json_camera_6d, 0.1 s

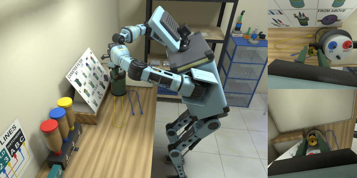R -113 -195 1620, 0 82 57, 100 6 -8, 35. L -131 -100 1481, 0 82 58, 37 -54 76, 35. Base. Camera 977, 0 -82 -57
{"right": {"position": [-0.113, -0.195, 1.620], "rotation": [0.097, -0.571, 0.815, 0.995, 0.056, -0.078], "gripper": 0.035}, "left": {"position": [-0.131, -0.100, 1.481], "rotation": [-0.928, -0.218, 0.304, 0.374, -0.536, 0.757], "gripper": 0.035}, "base": [0.000, 0.000, 0.000]}

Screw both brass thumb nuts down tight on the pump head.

{"right": {"position": [-0.113, -0.195, 1.620], "rotation": [-0.358, -0.536, 0.765, 0.934, -0.205, 0.293], "gripper": 0.035}, "left": {"position": [-0.131, -0.101, 1.481], "rotation": [-0.997, 0.043, -0.067, -0.079, -0.575, 0.814], "gripper": 0.035}, "base": [0.000, 0.000, 0.000]}
